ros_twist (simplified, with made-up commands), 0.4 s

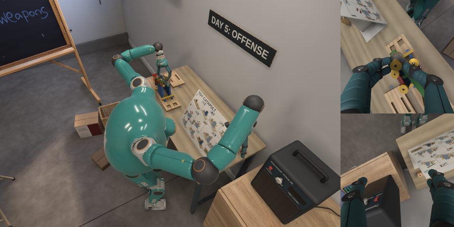R 453 -239 429, 0 0 -100, 0 100 0, 126, tips 0 -75 146, 12 74 147, -12 74 147. L 176 499 222, 18 -40 -90, -92 25 -30, 25, tips 0 21 145, 12 -20 147, -12 -20 146. Base. Camera 105 -731 1204, 6 66 -75, 100 -9 -1

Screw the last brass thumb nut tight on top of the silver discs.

right_twist: {linear: {x: 0.000, y: 0.000, z: 0.000}, angular: {x: 0.00, y: 0.00, z: 0.00}}
right_gripper: {position: 0.126}
right_thumb: {thumb_x: 0.000, thumb_y: 0.000, thumb_z: 0.000}
right_index: {index_x: 0.000, index_y: 0.000, index_z: 0.000}
right_middle: {middle_x: 0.000, middle_y: 0.000, middle_z: 0.000}
left_twist: {linear: {x: 0.004, y: 0.003, z: -0.002}, angular: {x: 0.28, y: -0.74, z: -1.70}}
left_gripper: {position: 0.003}
left_thumb: {thumb_x: 0.000, thumb_y: -0.020, thumb_z: -0.008}
left_index: {index_x: 0.000, index_y: 0.018, index_z: -0.006}
left_middle: {middle_x: 0.000, middle_y: 0.016, middle_z: -0.006}
cmd_vel: {linear: {x: 0.000, y: 0.000}, angular: {z: 0.000}}
